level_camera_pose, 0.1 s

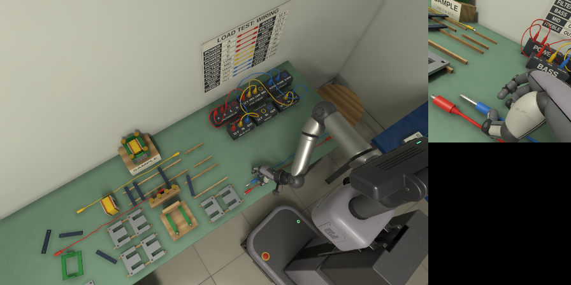R 200 1308 388, -47 87 -16, -54 -14 83, 10, tips 15 23 90, 15 55 92, 5 36 63, -8 34 55. Base. Camera 1329, 1 92 40, 100 -1 0
R550827347453587484446486583010t500500500i500500500m500500500r500500500 B500500500

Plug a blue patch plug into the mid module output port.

R549831346452586486446483582010m500501500r500500499
